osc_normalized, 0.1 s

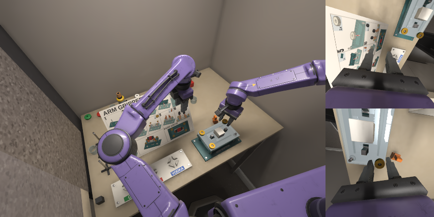R 463 -107 92, 0 0 -100, 88 47 0, 37. L 520 120 232, 0 0 -100, -97 -23 0, 37. Base. Camera 105 282 747, 63 -12 -77, -26 -96 -7

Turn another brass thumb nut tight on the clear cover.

[0.001, 0.002, 0.002, 0.001, 0.000, 0.065, 0.22, 0.000, 0.000, 0.000, 0.000, 0.000, 0.000, 0.22, 0.000, 0.000, 0.000]
